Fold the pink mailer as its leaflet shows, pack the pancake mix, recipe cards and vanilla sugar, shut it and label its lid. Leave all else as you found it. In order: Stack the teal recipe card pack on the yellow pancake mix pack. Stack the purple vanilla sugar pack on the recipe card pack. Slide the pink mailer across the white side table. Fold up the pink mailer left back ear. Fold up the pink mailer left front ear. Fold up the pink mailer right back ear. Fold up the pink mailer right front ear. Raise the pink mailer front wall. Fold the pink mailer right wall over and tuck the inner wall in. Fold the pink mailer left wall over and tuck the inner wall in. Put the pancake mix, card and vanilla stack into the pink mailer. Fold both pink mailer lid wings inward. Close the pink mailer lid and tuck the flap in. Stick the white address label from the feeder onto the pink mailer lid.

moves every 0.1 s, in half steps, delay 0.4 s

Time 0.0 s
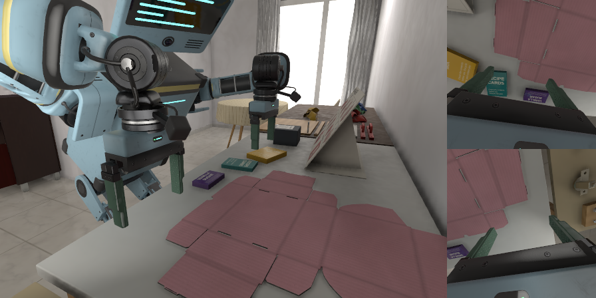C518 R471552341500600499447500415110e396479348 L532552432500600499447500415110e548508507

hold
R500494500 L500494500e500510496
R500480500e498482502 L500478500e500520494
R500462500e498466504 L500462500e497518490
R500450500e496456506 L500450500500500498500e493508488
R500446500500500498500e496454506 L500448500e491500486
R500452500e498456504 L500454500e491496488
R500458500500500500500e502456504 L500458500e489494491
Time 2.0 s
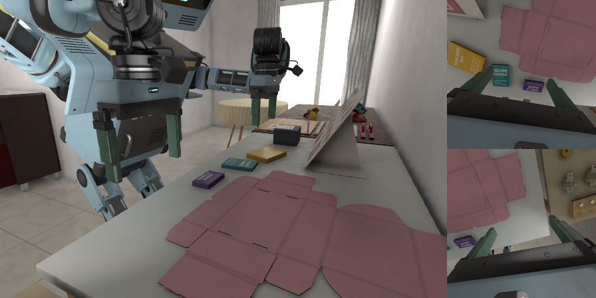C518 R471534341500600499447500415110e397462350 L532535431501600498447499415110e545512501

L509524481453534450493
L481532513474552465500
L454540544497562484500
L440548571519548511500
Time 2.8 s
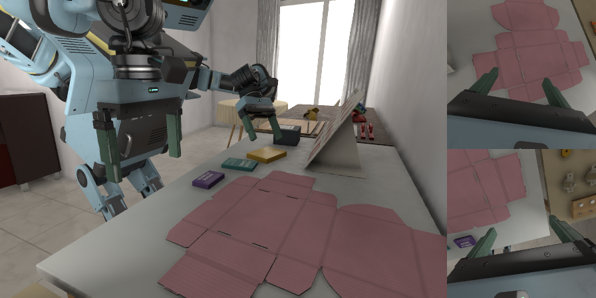C518 R471534341500600499447500415110e396462350 L532548427523578441414488450092e548520527

L474520575545442522500
L481516565541440510500
L485512557536446504500e503488484
L490506535522466501500e501492488
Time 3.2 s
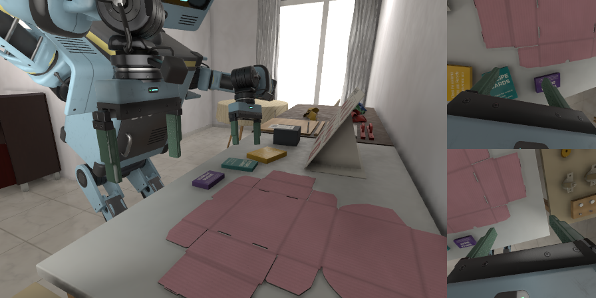C518 R471534341500600499447500415110e397462350 L520557448502596472426482435089e548519534

Le500498494
L500500502502498502500
L502500500
L500500500500500500500
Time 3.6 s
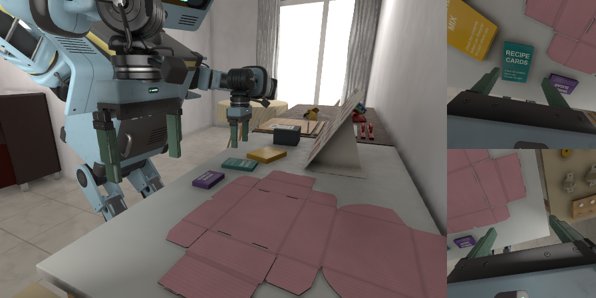C518 R471534341500600499447500415110e397462350 L516560461500600498459499409089e549518531

hold
L500504500500500500503
L502528502
L504556506
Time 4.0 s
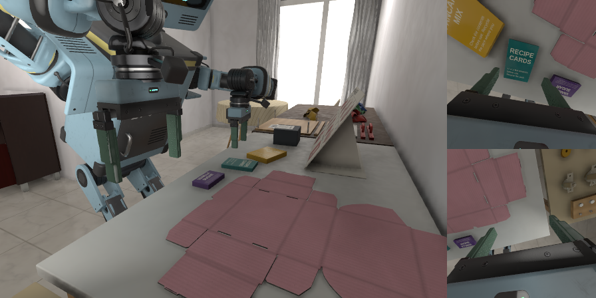C518 R471534341500600499447500415110e397462350 L516560461500600500462500408089e548518530

L504568508
L504566508
L502556504
L500546502
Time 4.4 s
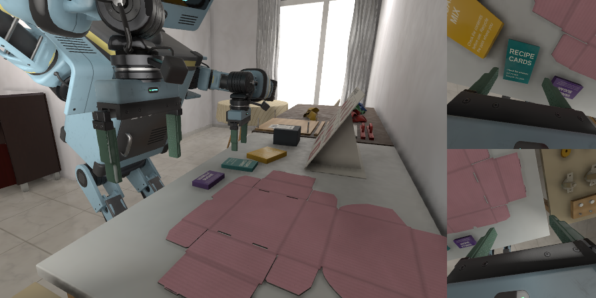C518 R471534341500600499447500415110e397462350 L516564462500600500462500408092e548519531

L500532500
L500520500500500500497
L500510500
L500504500500500500497
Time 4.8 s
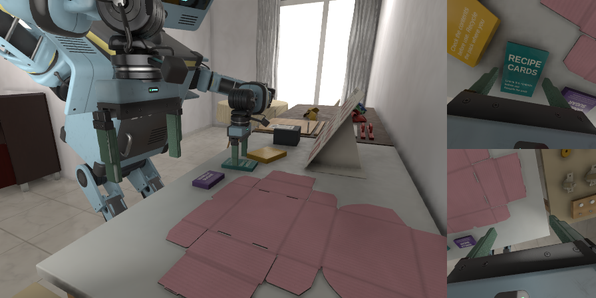C518 R471534341500600499447500415110e397462350 L517578463500600500462500408092e546526534

L500500500
L500500500500500500497
hold
L500500500500500500497
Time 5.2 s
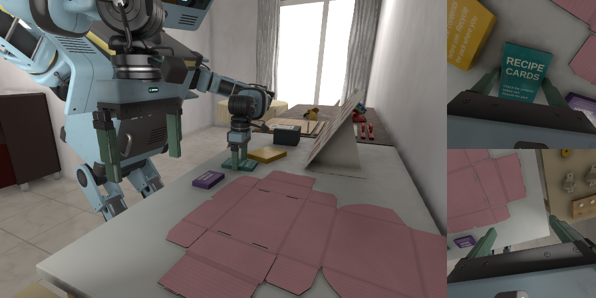C518 R471534341500600499447500415110e397462350 L517582463500600500461500408086e546529534

hold
L500500500500500500497
hold
hold
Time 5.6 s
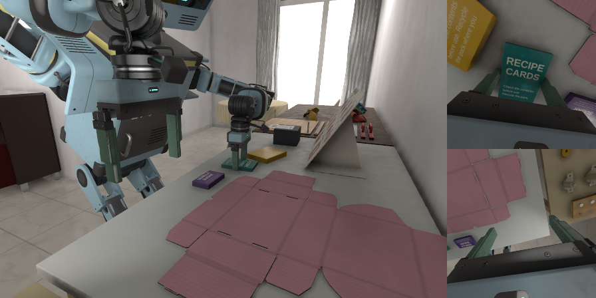C518 R471534341500600499447500415110e397462350 L517582463500600500461500408080e546529534

hold
L500478500e506482498
L502458502500498500500
L515448513500484500500
L529454526500466500500
L548468541500446500500
L561484551500432500500
